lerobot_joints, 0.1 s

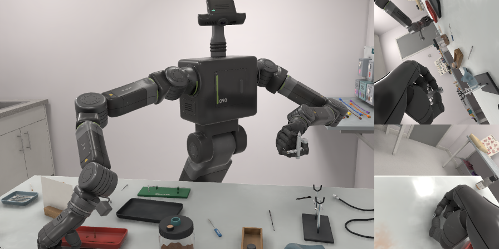R joints 40 80 -61 71 45 -67 97, 349 -737 -4, -1 -7 -100, -1 -100 7, 0, tips 17 36 106, 19 54 108, 7 44 74, -10 40 66, -21 39 60. L joints 51 37 -72 122 21 -29 -40, 445 -45 150, 90 -33 -29, 35 94 1, 0, tips 18 -36 106, 19 -55 108, 7 -45 62, -11 -43 55, -23 -42 51. Torso joints 369. Base. Camera 1106 -824 502, -83 50 -24, 52 85 -4
{"right_j1.pos": 39.7, "right_j2.pos": 80.1, "right_j3.pos": -60.8, "right_j4.pos": 70.7, "right_j5.pos": 45.0, "right_j6.pos": -66.6, "right_j7.pos": 96.8, "right_grip.pos": 0, "right_thumb_x.pos": 17.2, "right_thumb_y.pos": 36.1, "right_thumb_z.pos": 106.4, "right_index_x.pos": 18.7, "right_index_y.pos": 54.2, "right_index_z.pos": 108.3, "right_middle_x.pos": 6.6, "right_middle_y.pos": 43.6, "right_middle_z.pos": 73.9, "right_ring_x.pos": -9.7, "right_ring_y.pos": 40.1, "right_ring_z.pos": 65.9, "right_little_x.pos": -21.4, "right_little_y.pos": 39.2, "right_little_z.pos": 59.7, "left_j1.pos": 50.9, "left_j2.pos": 37.2, "left_j3.pos": -71.7, "left_j4.pos": 121.9, "left_j5.pos": 20.7, "left_j6.pos": -29.5, "left_j7.pos": -39.9, "left_grip.pos": 0, "left_thumb_x.pos": 17.6, "left_thumb_y.pos": -35.6, "left_thumb_z.pos": 105.7, "left_index_x.pos": 18.8, "left_index_y.pos": -55.1, "left_index_z.pos": 107.8, "left_middle_x.pos": 6.6, "left_middle_y.pos": -45.4, "left_middle_z.pos": 62.4, "left_ring_x.pos": -10.6, "left_ring_y.pos": -43.3, "left_ring_z.pos": 55.3, "left_little_x.pos": -22.5, "left_little_y.pos": -42.4, "left_little_z.pos": 50.9, "t1.pos": 368.8, "forward.pos": 0.0, "left.pos": 0.0, "turn_left.pos": 0.0}

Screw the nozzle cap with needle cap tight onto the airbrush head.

{"right_j1.pos": 39.7, "right_j2.pos": 80.1, "right_j3.pos": -60.9, "right_j4.pos": 70.6, "right_j5.pos": 45.0, "right_j6.pos": -66.5, "right_j7.pos": 96.9, "right_grip.pos": 0, "right_thumb_x.pos": 17.3, "right_thumb_y.pos": 35.5, "right_thumb_z.pos": 106.1, "right_index_x.pos": 18.6, "right_index_y.pos": 54.0, "right_index_z.pos": 107.6, "right_middle_x.pos": 6.6, "right_middle_y.pos": 43.6, "right_middle_z.pos": 72.0, "right_ring_x.pos": -9.7, "right_ring_y.pos": 40.1, "right_ring_z.pos": 63.9, "right_little_x.pos": -21.4, "right_little_y.pos": 39.2, "right_little_z.pos": 57.7, "left_j1.pos": 50.9, "left_j2.pos": 37.2, "left_j3.pos": -71.7, "left_j4.pos": 121.9, "left_j5.pos": 20.7, "left_j6.pos": -29.5, "left_j7.pos": -39.9, "left_grip.pos": 0, "left_thumb_x.pos": 19.6, "left_thumb_y.pos": -55.7, "left_thumb_z.pos": 93.1, "left_index_x.pos": 23.7, "left_index_y.pos": -34.2, "left_index_z.pos": 90.8, "left_middle_x.pos": 6.6, "left_middle_y.pos": -45.4, "left_middle_z.pos": 61.9, "left_ring_x.pos": -10.8, "left_ring_y.pos": -43.5, "left_ring_z.pos": 54.9, "left_little_x.pos": -21.6, "left_little_y.pos": -42.1, "left_little_z.pos": 50.2, "t1.pos": 368.8, "forward.pos": 0.0, "left.pos": 0.0, "turn_left.pos": 0.0}
